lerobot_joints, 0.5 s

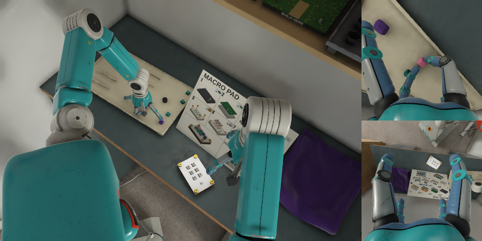R joints 122 17 -60 52 109 -115 -21, 418 35 559, 0 0 -100, -1 100 0, 126, tips 0 -73 123, 72 0 123, 0 72 123, -72 0 123. L joints 64 96 -118 110 -98 31 -110, 261 531 47, 1 -2 -100, -74 -67 0, 21, tips 0 17 123, 96 0 108, 0 -17 123, -94 0 110. Torso joints 475. Base. Camera 194 -184 1245, 15 46 -88, 97 -25 4
{"right_j1.pos": 121.8, "right_j2.pos": 17.0, "right_j3.pos": -60.1, "right_j4.pos": 52.0, "right_j5.pos": 108.9, "right_j6.pos": -114.8, "right_j7.pos": -21.0, "right_grip.pos": 100, "right_thumb_x.pos": 0.0, "right_thumb_y.pos": -72.6, "right_thumb_z.pos": 123.2, "right_index_x.pos": 72.4, "right_index_y.pos": 0.0, "right_index_z.pos": 123.3, "right_middle_x.pos": 0.0, "right_middle_y.pos": 72.4, "right_middle_z.pos": 123.3, "right_ring_x.pos": -72.4, "right_ring_y.pos": 0.0, "right_ring_z.pos": 123.3, "left_j1.pos": 63.9, "left_j2.pos": 96.0, "left_j3.pos": -118.1, "left_j4.pos": 109.6, "left_j5.pos": -97.9, "left_j6.pos": 30.6, "left_j7.pos": -110.3, "left_grip.pos": 16, "left_thumb_x.pos": 0.0, "left_thumb_y.pos": 17.2, "left_thumb_z.pos": 122.9, "left_index_x.pos": 96.0, "left_index_y.pos": 0.0, "left_index_z.pos": 108.4, "left_middle_x.pos": 0.0, "left_middle_y.pos": -17.0, "left_middle_z.pos": 122.6, "left_ring_x.pos": -94.3, "left_ring_y.pos": 0.0, "left_ring_z.pos": 110.3, "t1.pos": 474.8, "forward.pos": 0.0, "left.pos": 0.0, "turn_left.pos": 0.0}

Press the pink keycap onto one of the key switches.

{"right_j1.pos": 121.8, "right_j2.pos": 17.0, "right_j3.pos": -60.1, "right_j4.pos": 52.0, "right_j5.pos": 108.9, "right_j6.pos": -114.8, "right_j7.pos": -21.1, "right_grip.pos": 100, "right_thumb_x.pos": 0.0, "right_thumb_y.pos": -72.5, "right_thumb_z.pos": 123.2, "right_index_x.pos": 72.3, "right_index_y.pos": 0.0, "right_index_z.pos": 123.3, "right_middle_x.pos": 0.0, "right_middle_y.pos": 72.3, "right_middle_z.pos": 123.3, "right_ring_x.pos": -72.3, "right_ring_y.pos": 0.0, "right_ring_z.pos": 123.3, "left_j1.pos": 63.0, "left_j2.pos": 95.0, "left_j3.pos": -118.1, "left_j4.pos": 108.8, "left_j5.pos": -98.1, "left_j6.pos": 29.8, "left_j7.pos": -109.8, "left_grip.pos": 11, "left_thumb_x.pos": 0.0, "left_thumb_y.pos": 13.2, "left_thumb_z.pos": 122.9, "left_index_x.pos": 96.1, "left_index_y.pos": 0.0, "left_index_z.pos": 108.3, "left_middle_x.pos": 0.0, "left_middle_y.pos": -13.5, "left_middle_z.pos": 122.6, "left_ring_x.pos": -96.8, "left_ring_y.pos": 0.0, "left_ring_z.pos": 107.9, "t1.pos": 474.8, "forward.pos": 0.0, "left.pos": 0.0, "turn_left.pos": 0.0}
